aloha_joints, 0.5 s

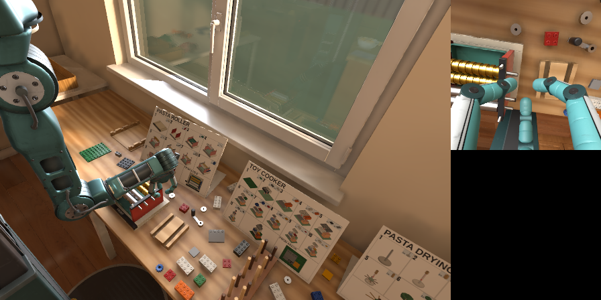R joints 15 -7 109 42 -96 103, 355 7 153, 0 4 -100, -37 -93 -4, 26, tips 0 -23 152, 18 10 152, -18 10 152. Torso joints 777. Base. Camera -19 -530 918, 63 44 -64, 64 -77 10
[0.269, -0.119, 1.909, 0.736, -1.669, 1.805, 0.18, 0.000, -0.023, 0.152, 0.018, 0.010, 0.152, -0.018, 0.010, 0.152, 0.777, 0.000, 0.000, 0.000]

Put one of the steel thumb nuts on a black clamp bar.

[0.353, 0.083, 1.497, 0.557, -1.119, 2.206, 0.20, 0.000, -0.024, 0.152, 0.020, 0.011, 0.153, -0.020, 0.011, 0.153, 0.777, 0.000, 0.000, 0.000]
